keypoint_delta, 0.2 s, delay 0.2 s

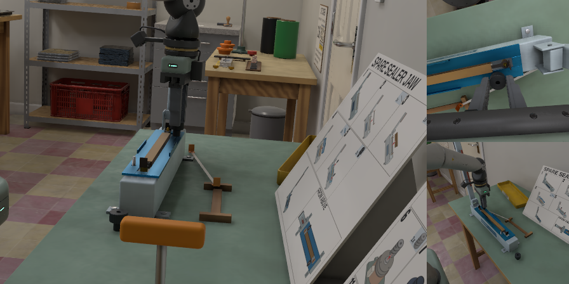R -51 257 1253, 0 100 0, 21 0 98, 26. Base. Camera 360, 2 23 97, 100 -7 0

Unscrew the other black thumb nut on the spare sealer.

R500500500497500485503500514 B500500500
